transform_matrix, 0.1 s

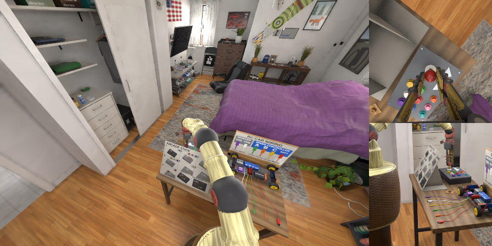R 796 175 116, 0 0 -100, 96 26 0, 32. Base. Camera 66 195 1021, 75 0 -66, 0 -100 0
matrix: -0.264 0.964 0.004 0.796 0.964 0.264 -0.005 0.175 -0.006 0.003 -1.000 0.116; gripper: 0.032
base: 0.000 0.000 0.000

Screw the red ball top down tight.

matrix: -0.247 0.969 0.003 0.797 0.969 0.247 -0.006 0.174 -0.007 0.001 -1.000 0.116; gripper: 0.050
